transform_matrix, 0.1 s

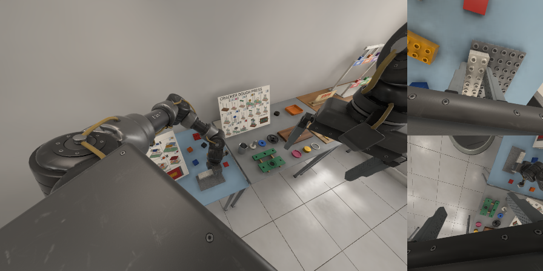R 382 -50 551, 0 0 -100, 0 100 0, 110. L 437 232 27, 0 0 -100, -50 -87 0, 30. Base. Camera 110 48 806, 50 40 -77, 62 -78 0
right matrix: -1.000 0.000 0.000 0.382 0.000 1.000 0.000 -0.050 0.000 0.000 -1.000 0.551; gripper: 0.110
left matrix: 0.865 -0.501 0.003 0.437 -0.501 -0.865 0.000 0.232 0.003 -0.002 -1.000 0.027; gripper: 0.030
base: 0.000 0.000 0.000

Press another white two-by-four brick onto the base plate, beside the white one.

right matrix: -1.000 0.000 -0.001 0.383 0.000 1.000 0.000 -0.050 0.001 0.000 -1.000 0.550
left matrix: 0.866 -0.501 0.003 0.438 -0.501 -0.866 0.000 0.232 0.002 -0.001 -1.000 0.027; gripper: 0.016
